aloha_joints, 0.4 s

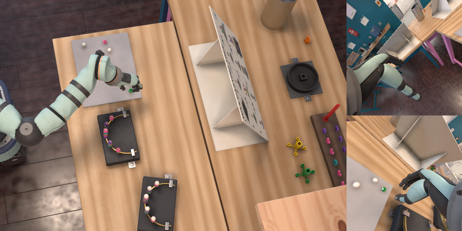R joints 73 73 -45 89 87 -91 77, 643 -373 82, 0 0 -100, 95 -31 0, 22, tips 12 22 105, 20 57 106, 6 57 105. L joints 109 75 -45 104 131 -128 99, 513 226 314, 0 0 -100, -100 0 0, 81, tips 13 10 103, 18 -89 104, 3 -90 105. Torso joints 161. Base. Camera 340 -1144 1874, 21 32 -92, 93 -34 9
[1.895, 1.314, -0.787, 1.818, 2.290, -2.234, 1.720, 1.00, 0.013, 0.010, 0.103, 0.018, -0.089, 0.104, 0.003, -0.090, 0.105, 1.274, 1.281, -0.781, 1.550, 1.510, -1.580, 1.340, 0.27, 0.012, 0.022, 0.105, 0.020, 0.057, 0.106, 0.006, 0.057, 0.105, 0.161, 0.000, 0.000, 0.000]

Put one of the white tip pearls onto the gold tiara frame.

[1.896, 1.316, -0.787, 1.820, 2.292, -2.233, 1.722, 1.00, 0.013, 0.010, 0.103, 0.018, -0.089, 0.104, 0.003, -0.090, 0.105, 1.350, 1.076, -0.882, 1.463, 1.387, -1.704, 1.637, 0.27, 0.012, 0.022, 0.105, 0.020, 0.057, 0.105, 0.006, 0.057, 0.105, 0.161, 0.000, 0.000, 0.000]
